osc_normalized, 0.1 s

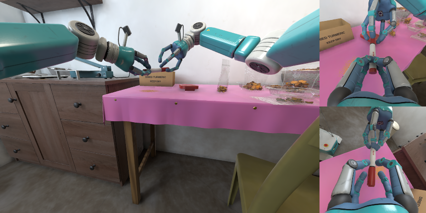R 570 -332 128, 14 78 -62, 94 -31 -18, 31, tips 0 -17 123, 17 0 123, 0 27 123, -29 0 123. L 571 -255 109, 9 -95 -30, -69 -28 67, 8, tips 0 5 122, 5 0 123, 0 -17 122, -17 0 122. Camera 160 -50 91, 80 -51 -30, -54 -84 0

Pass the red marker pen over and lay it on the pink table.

[-0.010, -0.047, 0.065, 0.008, 0.014, -0.027, 0.25, 0.000, 0.000, 0.000, 0.000, 0.000, 0.000, 0.000, -0.010, 0.002, 0.020, 0.000, 0.002, 0.000, 0.000, 0.000, 0.000, 0.000, 0.000, 1.00, 0.000, 0.000, 0.000, 0.000, 0.000, 0.000, 0.000, -0.004, 0.008, 0.000, 0.000, 0.000]
